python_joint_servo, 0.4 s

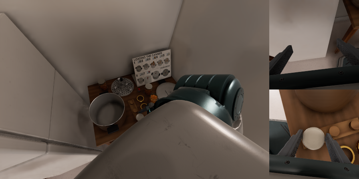R joints -38 5 19 125 44 -71 121, 266 -271 835, 41 38 -83, 67 -74 0, 66. L joints -28 -2 43 130 53 -83 124, 314 374 920, 61 -27 -74, -40 -92 0, 128. Torso joints 921. Base. Head -44 56. Camera 101 -50 1635, 40 -39 -83, -70 -71 0
right.servo_j([-0.665, 0.090, 0.328, 2.188, 0.770, -1.233, 2.105])
right.gripper.move(0.066)
left.servo_j([-0.485, -0.042, 0.755, 2.268, 0.922, -1.453, 2.168])
left.gripper.move(0.128)
torso.move(0.921)
base.move(0.000, 0.000, 0.000)
head.move(-0.775, 0.974)

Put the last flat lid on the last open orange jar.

right.servo_j([-0.749, 0.051, 0.600, 2.377, 0.830, -1.282, 2.387])
right.gripper.move(0.062)
